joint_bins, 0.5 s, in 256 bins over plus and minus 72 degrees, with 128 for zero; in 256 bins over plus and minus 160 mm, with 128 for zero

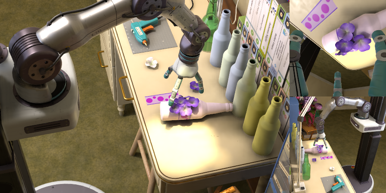R joints -12 68 76 45 81, 462 87 111, -15 -3 -99, 35 -94 -2, 119, tips 0 -69 123, 60 34 123, -60 34 123. Torso joints 728. Camera 111 -858 1216, 16 64 -75, 97 -24 1

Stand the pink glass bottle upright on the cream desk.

135 135 112 145 165 255 128 128 128 128 128 128 128 128 128 128
